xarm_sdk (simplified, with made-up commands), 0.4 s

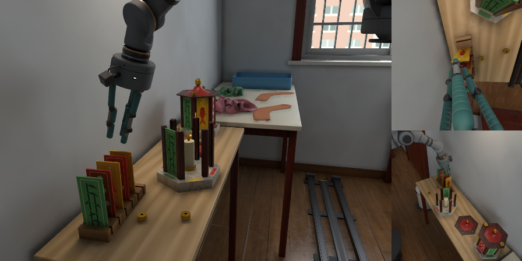R 790 -52 963, 30 0 -95, -80 -54 -26, 30. Base. Camera 397 611 1214, 26 -91 -31, -96 -27 -1
arm.set_servo_cartesian([790.4, -51.5, 962.7, -165.0, -9.3, -58.8])
arm.set_gripper_position(197)
base.move(0.0, 0.0, 0.0)

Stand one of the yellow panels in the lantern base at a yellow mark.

arm.set_servo_cartesian([790.5, -52.5, 957.7, -164.3, -9.0, -58.4])
base.move(0.0, -0.2, 0.0)
